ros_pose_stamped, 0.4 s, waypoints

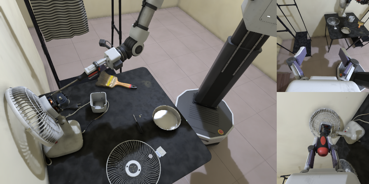R 651 -730 1052, 81 -54 -21, -30 -9 -95, 25. L 545 274 1194, 51 -69 -51, -81 -58 -2, 96. Camera 1068 -445 1533, -63 -12 -77, -30 95 10
right_pose: {position: {x: 0.6511, y: -0.7296, z: 1.0516}, orientation: {x: -0.446, y: 0.637, z: -0.586, w: 0.227}}
right_gripper: {position: 0.0250}
left_pose: {position: {x: 0.5449, y: 0.2740, z: 1.1941}, orientation: {x: 0.772, y: -0.400, z: 0.444, w: 0.217}}
left_gripper: {position: 0.0960}

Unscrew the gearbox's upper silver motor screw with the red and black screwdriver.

right_pose: {position: {x: 0.6531, y: -0.7312, z: 1.0497}, orientation: {x: -0.641, y: 0.438, z: -0.631, w: 0.007}}
right_gripper: {position: 0.0007}
left_pose: {position: {x: 0.5455, y: 0.2736, z: 1.1940}, orientation: {x: 0.771, y: -0.401, z: 0.444, w: 0.217}}
